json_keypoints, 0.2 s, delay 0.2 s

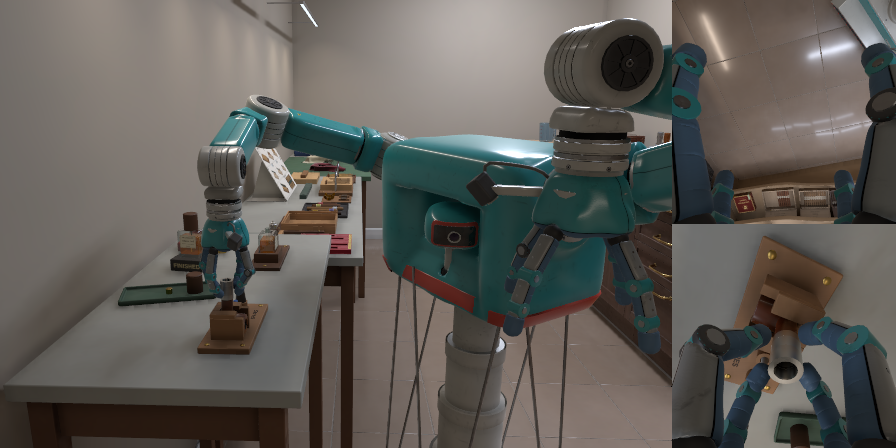R 507 -88 101, 1 -1 -100, 62 -78 1, 31, tips 0 -22 123, 23 0 123, 0 23 123, -23 0 123. L 350 492 246, 0 0 -100, 0 -100 0, 126, tips 0 73 123, 73 0 123, 0 -73 123, -73 0 123. Base. Camera 757 801 441, -45 -86 -24, -89 46 0
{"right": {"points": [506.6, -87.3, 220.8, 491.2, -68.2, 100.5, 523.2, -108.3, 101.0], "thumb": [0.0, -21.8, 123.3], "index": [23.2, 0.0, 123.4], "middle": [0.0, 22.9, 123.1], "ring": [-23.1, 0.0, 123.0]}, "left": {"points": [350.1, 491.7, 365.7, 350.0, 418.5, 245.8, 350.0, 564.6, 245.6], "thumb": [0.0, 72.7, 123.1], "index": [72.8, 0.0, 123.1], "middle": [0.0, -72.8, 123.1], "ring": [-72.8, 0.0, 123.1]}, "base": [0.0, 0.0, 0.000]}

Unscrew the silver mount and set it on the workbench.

{"right": {"points": [507.3, -87.1, 220.1, 499.9, -80.8, 100.0, 515.9, -94.9, 100.1], "thumb": [0.0, 7.2, 107.5], "index": [-15.9, 0.0, 98.8], "middle": [0.0, -15.4, 99.6], "ring": [15.2, 0.0, 100.1]}, "left": {"points": [349.8, 491.6, 365.8, 349.8, 418.4, 245.9, 349.8, 564.5, 245.7]}}
